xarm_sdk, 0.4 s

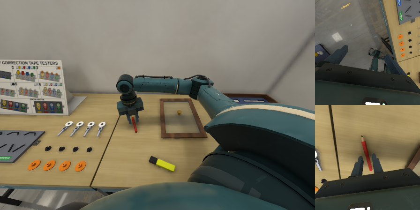R 462 -184 29, 0 0 -100, -31 -95 0, 26. L 425 445 287, 0 0 -100, 22 -98 0, 110. Base. Head -38 39. Camera 96 -53 435, 61 -48 -64, -62 -78 0
right.set_servo_cartesian([462.5, -184.5, 28.6, 179.9, 0.1, -17.8])
right.set_gripper_position(200)
left.set_servo_cartesian([424.7, 445.3, 286.6, -179.9, 0.2, 12.5])
left.set_gripper_position(850)
base.move(0.0, 0.0, 0.0)
head.move(-38.3, 39.5)

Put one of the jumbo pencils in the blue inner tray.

right.set_servo_cartesian([462.5, -184.4, 16.6, 179.9, 0.0, -17.8])
right.set_gripper_position(53)
left.set_servo_cartesian([424.6, 445.5, 286.5, -179.9, 0.2, 12.4])
head.move(-38.4, 39.5)
